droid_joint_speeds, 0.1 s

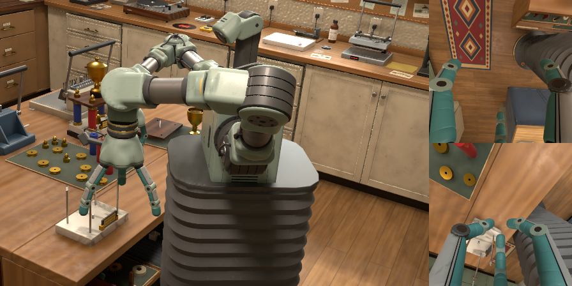R joints 112 76 -122 138 -123 96 66, 306 -344 194, -2 -1 -100, -83 55 1, 27, tips 0 -21 147, 18 11 147, -19 11 147. L joints -2 130 12 122 -78 91 -85, 326 363 416, 0 0 -100, 0 -100 0, 142, tips 0 82 147, 71 -41 147, -71 -41 147. Torso joints 415. Base. Camera 314 1382 1019, -15 -90 -41, -99 12 9

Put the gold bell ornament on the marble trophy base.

[-0.07, 0.99, 0.23, -0.14, -0.42, 0.47, -1.24, 0.81, 0.000, 0.000, 0.000, 0.000, 0.000, 0.000, 0.000, 0.000, 0.000, 0.00, 0.00, 0.00, -0.01, 0.00, 0.00, 0.00, 0.00, 0.000, 0.000, 0.000, 0.000, 0.000, 0.000, 0.000, 0.000, 0.000, -0.001, 0.000, 0.000, 0.00]
